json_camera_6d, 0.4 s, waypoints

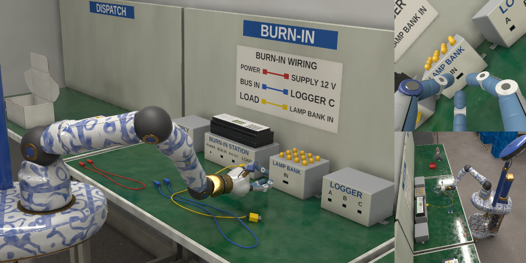R 218 151 1765, 84 -6 54, 7 100 -1, 20, tips 0 -18 146, 16 9 146, -16 9 146. Base. Camera 1572, 0 -95 -30
{"arm": {"position": [0.218, 0.151, 1.765], "rotation": [0.540, -0.043, -0.841, 0.070, 0.998, -0.006], "gripper": 0.020, "thumb": [0.000, -0.018, 0.146], "index": [0.016, 0.009, 0.146], "middle": [-0.016, 0.009, 0.146]}, "base": [0.000, 0.000, 0.000]}

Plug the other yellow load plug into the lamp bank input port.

{"arm": {"position": [0.187, 0.162, 1.747], "rotation": [0.396, -0.459, -0.795, 0.120, 0.885, -0.451], "gripper": 0.020, "thumb": [0.000, -0.018, 0.146], "index": [0.016, 0.009, 0.146], "middle": [-0.016, 0.009, 0.147]}, "base": [0.000, 0.000, 0.000]}
